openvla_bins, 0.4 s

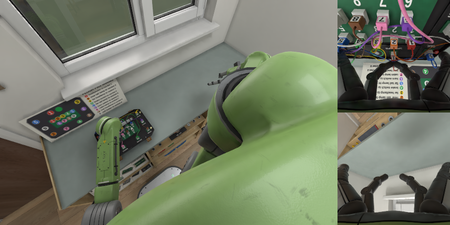R 322 -187 768, -7 -1 100, -99 12 -7, 126, tips 18 -98 131, 18 104 128, -18 21 146, -18 -22 147. L -320 77 797, -30 6 95, -81 51 -29, 126, tips 18 98 131, 18 -104 128, -18 -8 147, -18 7 147. Base. Camera 787, 0 -49 -87

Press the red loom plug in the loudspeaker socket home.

128 128 128 128 128 128 255 128 128 128 128 128 128 128 128 128 128 128 128 128 125 122 128 128 128 255 128 128 128 128 128 128 128 124 129 128 132 129 128 128 128
